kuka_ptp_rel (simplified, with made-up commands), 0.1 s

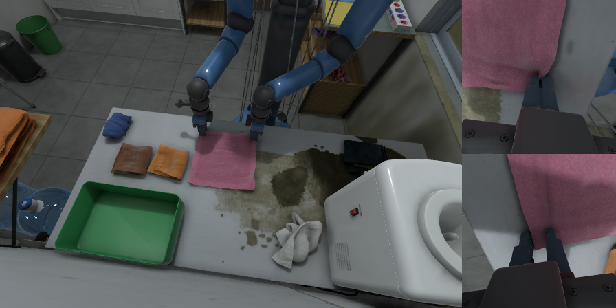R joints 20 -16 100 2 -79 -112, 334 -299 765, 9 0 -100, 100 3 9, 21. L joints -51 3 81 -4 -80 -40, 330 -75 766, 9 -1 -100, -99 4 -9, 3. Torso joints 753. Base. Camera 823 -121 1540, -45 -5 -89, -15 99 2

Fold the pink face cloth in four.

R: PTP_REL {A1 -0.04, A2 0.06, A3 -0.03, A4 0.01, A5 0.06, A6 0.03}
R: GRIP(11.8)
L: GRIP(0.1)
